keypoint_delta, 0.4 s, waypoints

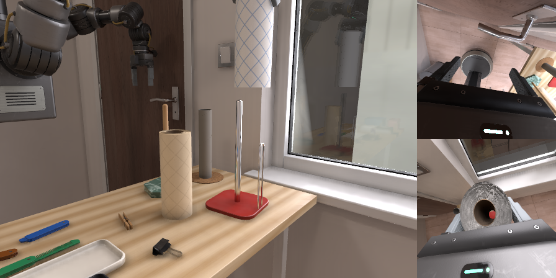R 114 -187 671, 42 79 45, 73 0 -69, 82. L -289 -14 1202, 0 100 0, 74 0 -68, 110. Camera 302, 0 19 98, 100 0 0

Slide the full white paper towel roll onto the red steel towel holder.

R464510487517500495500500490 L500500501500500499500501499
